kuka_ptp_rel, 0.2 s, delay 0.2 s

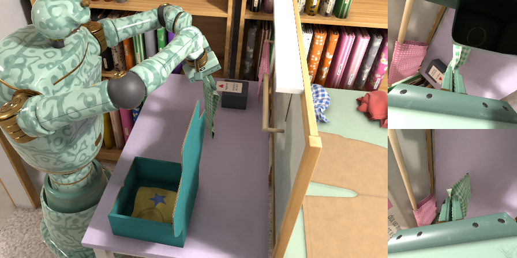R joints 122 -1 -96 74 -111 86 119, 565 108 271, 35 21 -91, -85 -34 -41, 4. L joints 104 44 -71 115 123 -131 46, 525 201 272, 41 9 -91, -84 -35 -41, 3. Torso joints 250. Base. Camera 663 -865 944, -12 74 -66, 99 16 0

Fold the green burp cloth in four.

R: PTP_REL {A1 -0.64, A2 0.16, A3 -0.47, A4 0.75, A5 -0.37, A6 -0.25, A7 0.61}
R: GRIP(5.3)
L: PTP_REL {A1 -1.30, A2 0.38, A3 0.17, A4 0.69, A5 -1.08, A6 0.89, A7 -0.24}
L: GRIP(1.1)
